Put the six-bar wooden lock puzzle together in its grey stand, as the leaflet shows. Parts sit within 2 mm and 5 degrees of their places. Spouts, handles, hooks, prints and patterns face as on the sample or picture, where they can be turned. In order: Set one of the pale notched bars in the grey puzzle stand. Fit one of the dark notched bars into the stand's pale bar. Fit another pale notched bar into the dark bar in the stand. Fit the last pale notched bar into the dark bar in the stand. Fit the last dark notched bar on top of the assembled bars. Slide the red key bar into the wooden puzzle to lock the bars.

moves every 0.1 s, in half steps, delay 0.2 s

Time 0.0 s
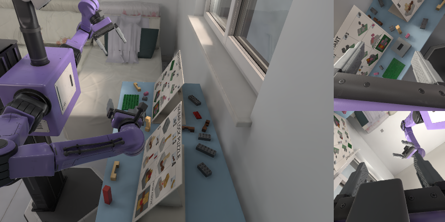C537 R466631427473509596411459479094e412604332 L447609511558573464420543457094e387618592

hold
R500502500498500498500
R500510504493496487500
R499524510486488468500e517484512
R498542518476476445500e532476522
R501560524469460422500e548468534
R507574527463444401500e561462547
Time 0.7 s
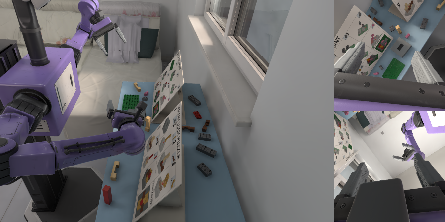C537 R466633428471517594408467477094e414602333 L447609510558573464420543457094e387618592

R519584530463424385500e576460561
R532586538464406375500e584464574
R547580548469388370500e593472587
R559566565475372370500e595482598
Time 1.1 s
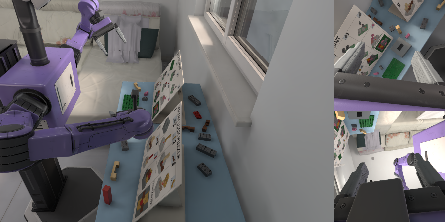C537 R468645432462554575415512448094e426596342 L447609511558573464420543457094e387618592

R569550586480362375500e595494604
R570530609487360384500e590508607
R566512626492364394500e580520606
R555496635497374405500e567528598
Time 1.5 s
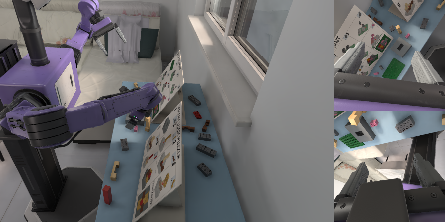C537 R477656443475589538495539408094e442594359 L447609511558573464420543457094e387618592

R543484636499388417500e554530589
R530476624502408432500e542530575
R518476603502430448500e531526560
R510480572502452464500e519520540
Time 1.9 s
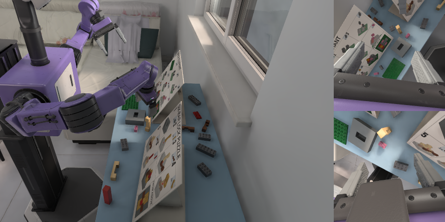C537 R487656466502596527573517434094e452599375 L447609511558573464420543457094e387618592

R505488541503474478500
R502494516
hold
hold
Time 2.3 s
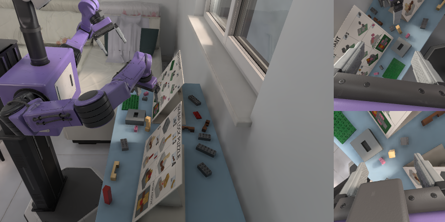C537 R488653478514594530590500457094e455602381 L447609511558573464420543457094e387618592

hold
R500520500
R500542500500500500460
R500574500500500500460e512536499
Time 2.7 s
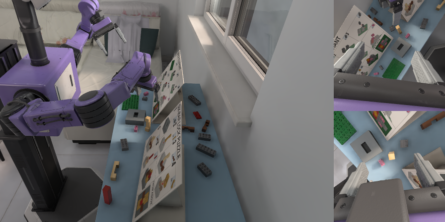C537 R488653478515594531590500457094e455602381 L447609511558573464420543457094e387618592

R500594498500500500460e514546498
R500602498500500500489e514550498
R500592498e510544497
R498572500
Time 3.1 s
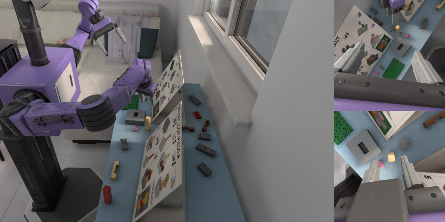C537 R488665478515594531590500457045e457608381 L447609511558573464420543457094e387618592

R498550500
R500528500
hold
hold
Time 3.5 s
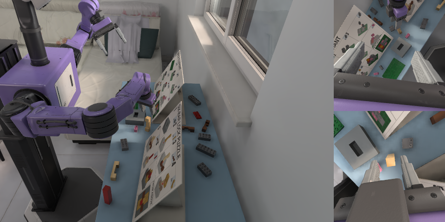C537 R488677478515594531590500457045e458613381 L447609511558573464420543457094e387618592

R500500500
hold
R500502500
R498512498
R498524498
R498536498502500502500
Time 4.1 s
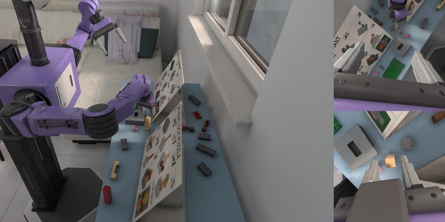C537 R488678478515594531590500457045e458613381 L447609511558573464420543457094e387618592

R500542498
R500544500
R500542500500500500500e504522502
R498534500e504524502
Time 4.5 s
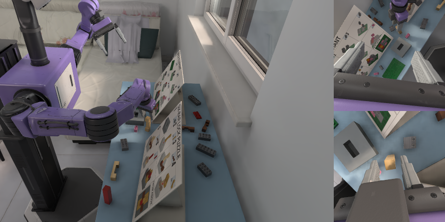C537 R488685478514594531590501457045e459616381 L447609511558573464420543457094e387618592

R498526500e502516500
Re502510502
hold
hold
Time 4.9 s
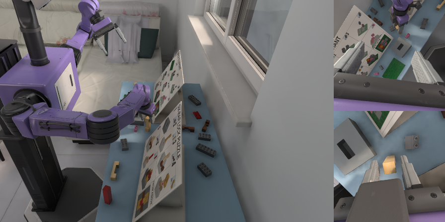C537 R488690478514594531590501457045e459619382 L447609511558573464420543457094e387618592

R500500500500500500460
R500500500500500500460
R500500500500500500460
R500500500500500500490
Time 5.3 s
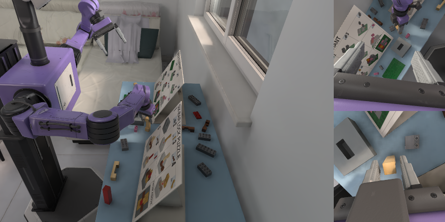C537 R488690478514594531590501457021e459619382 L447609511558573464420543457094e387618592

R500500500500500500490
R500500500500500500490
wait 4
R500480500
R500460500500498500500
R493434509500492498500
R484424520498482498500e497470508
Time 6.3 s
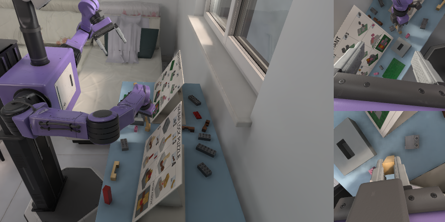C537 R488688478514594531590501457021e459618381 L447609511558573464420543457094e387618592

R464434546498474498500e503480530
R448452568498466500500
R434480587500464500500
R429498592502464502500
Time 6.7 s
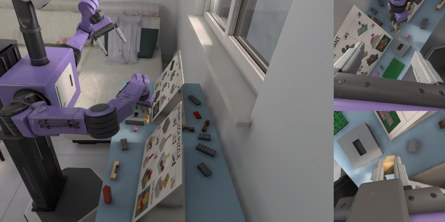C537 R484677484511594532595499469021e459613385 L447609510558573464420543457094e387618592

R436510581502468502500e507516563
R448514565502472502500e506524555
R465512544502478500500
R479510528502484500500
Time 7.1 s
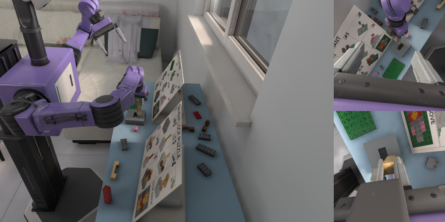C537 R473677498504594534599500488021e460615397 L447609511558573464420543457094e387618592

R488506515
hold
hold
hold
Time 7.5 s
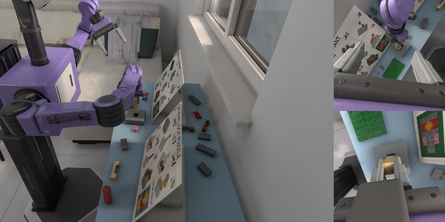C537 R470678502501594534600501495021e461617400 L447609511558573464420543457094e387618592

R502506498500498500500
R502512498
R502516498
R502514500
R500512500
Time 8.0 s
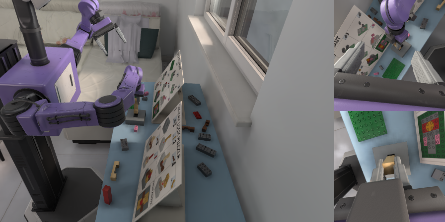C537 R470680501501594534600501496021e461618400 L447609511558573464420543457094e387618592

R500514500
R500516500
R500520502
R500522502
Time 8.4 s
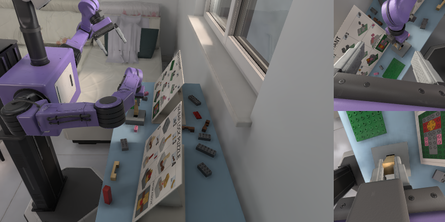C537 R470682502501594534600501496021e461619400 L447609511558573464420543457094e387618592

R500522502
R500518502
R500514502
Re500510500
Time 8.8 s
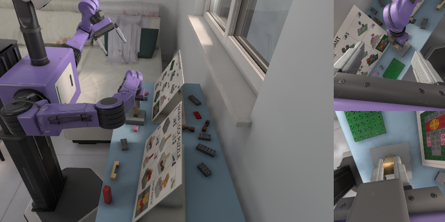C537 R470686502501594534600501496021e461620401 L447609511558573464420543457094e387618592

hold
hold
hold
hold
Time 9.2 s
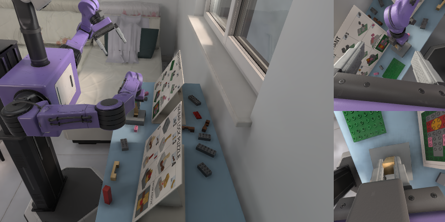C537 R470687502501594534600501496021e461621401 L447609511558573464420543457094e387618592

R500500500500500502515
hold
hold
hold
hold
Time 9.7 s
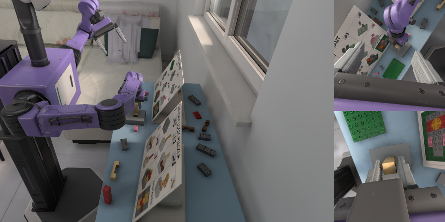C537 R470687502500594534600501496036e461622401 L447609511558573464420543457094e387618592

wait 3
R500476498
R498454498498498498500
R495436491491494495500
R490436481479488492540e492450517
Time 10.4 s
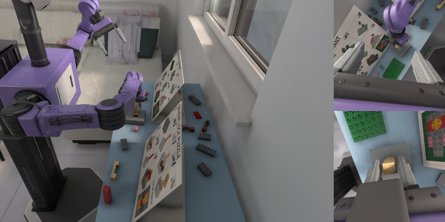C537 R470685502500594534600502496036e461620401 L447609511558573464420543457094e387618592

R480448465469482488540
R469458450465478488540
R462472441463476488518
R461478437465478490500
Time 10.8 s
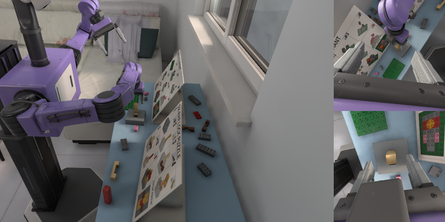C537 R468675498503597523600496504089e459611403 L447609511558573464420543457094e387618592

R466484446471482491500
R475490457477486493500
R485494474484490496500e494486503
hold
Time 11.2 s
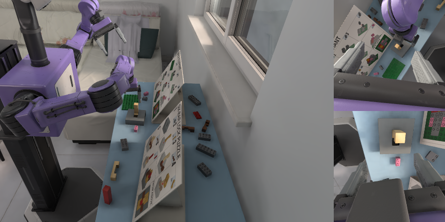C537 R462671489507600506598492517094e457602403 L447609511558573464420543457094e387618592

hold
hold
hold
B502500504
